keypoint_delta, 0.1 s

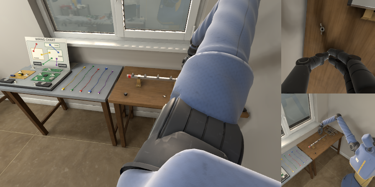R 382 628 1022, -6 97 23, 3 23 -97, 0, tips 0 -10 177, 15 10 176, -15 12 179. Base. Head -63 40. Camera 653, 0 65 76, 100 0 0

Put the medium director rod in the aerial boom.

R500501500500497510501502491t500492499i500507500m500506499
